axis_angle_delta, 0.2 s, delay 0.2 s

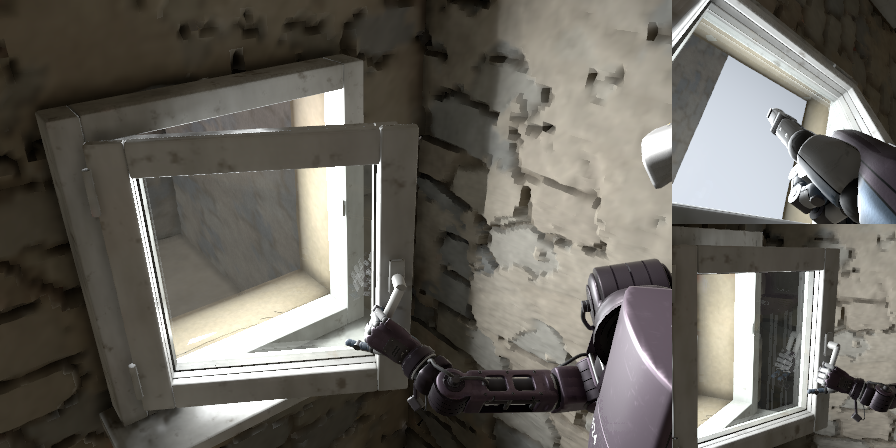R 418 -399 1199, 32 -95 2, 83 29 47, 0, tips 60 78 66, 18 32 52, 4 34 46, -10 35 52, -25 41 61. Camera 318 524 1898, 16 -87 -47, -99 -17 -2

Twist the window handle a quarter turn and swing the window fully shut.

position: 3.0 0.8 2.3; rotation: 0.29 -0.95 -0.10 16.9; thumb: -0.6 0.3 0.1; index: 0.0 0.3 -0.2; middle: 0.0 0.3 -0.1; ring: 0.0 0.1 -0.3; little: 0.0 -0.1 -0.2
